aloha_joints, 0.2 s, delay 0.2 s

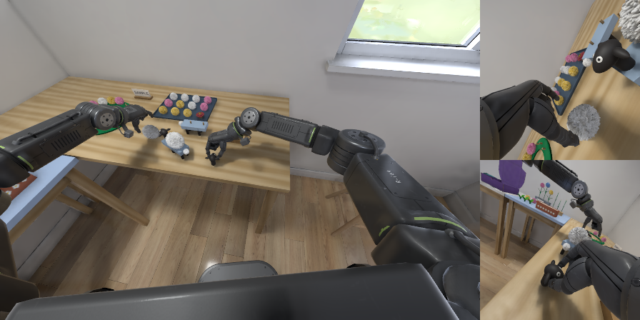R joints 72 22 -86 75 120 -47 -38, 519 66 45, -25 31 -92, 26 93 24, 10, tips 13 23 105, 13 55 106, 5 37 59, -9 34 53, -18 33 48. L joints 79 56 -89 76 77 -27 -11, 683 345 82, 37 14 -92, -82 52 -25, 48, tips 13 2 105, 12 -81 105, 5 -37 62, -8 -34 56, -18 -33 50. Torso joints 633. Base. Camera 129 -4 516, 61 -5 -79, -8 -100 0
[1.375, 0.983, -1.547, 1.318, 1.341, -0.466, -0.197, 0.60, 0.013, 0.002, 0.105, 0.012, -0.081, 0.105, 0.005, -0.037, 0.062, -0.008, -0.034, 0.056, -0.018, -0.033, 0.050, 1.253, 0.378, -1.492, 1.305, 2.092, -0.813, -0.671, 0.13, 0.013, 0.023, 0.105, 0.013, 0.055, 0.106, 0.005, 0.037, 0.059, -0.009, 0.034, 0.053, -0.018, 0.033, 0.048, 0.633, 0.000, 0.000, 0.000]

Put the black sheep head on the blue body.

[1.371, 0.982, -1.548, 1.316, 1.340, -0.462, -0.197, 0.60, 0.013, 0.002, 0.105, 0.012, -0.081, 0.105, 0.005, -0.037, 0.062, -0.008, -0.034, 0.056, -0.018, -0.033, 0.050, 1.388, 0.417, -1.623, 1.417, 1.959, -0.573, -0.275, 0.00, 0.013, 0.033, 0.103, 0.014, 0.045, 0.104, 0.005, 0.037, 0.056, -0.008, 0.035, 0.049, -0.017, 0.034, 0.045, 0.635, 0.000, 0.000, 0.000]
